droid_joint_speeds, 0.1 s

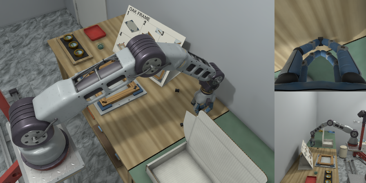R joints 8 64 66 0 50 17, 931 -104 875, 0 0 -100, 91 -42 0, 3, tips 18 -8 147, 18 11 147, -18 6 146, -18 -5 145. Torso joints 511. Base. Camera 276 -562 1884, 34 55 -76, 85 -52 1

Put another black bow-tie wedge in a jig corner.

[-0.01, -0.08, 0.07, 0.00, 0.01, 0.01, 1.00, 0.000, 0.000, 0.000, 0.000, 0.000, 0.000, 0.000, 0.000, 0.000, 0.000, 0.000, 0.000, 0.000, 0.000, 0.000, 0.00]
